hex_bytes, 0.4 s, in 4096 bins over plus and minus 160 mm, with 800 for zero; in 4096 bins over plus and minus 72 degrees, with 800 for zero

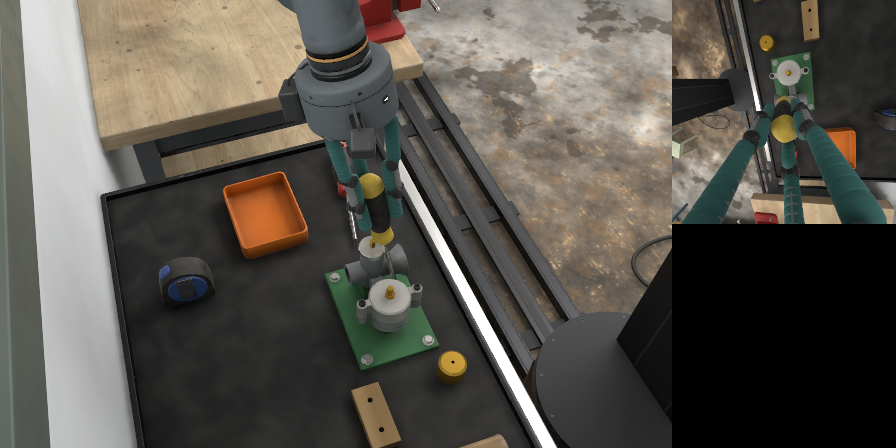R 34 632 529, 19 97 -14, -62 1 -78, 31. Base. Camera 1775, -2 78 62, 100 2 0

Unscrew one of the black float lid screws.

8BF8015F57CE785C75FE2800800800
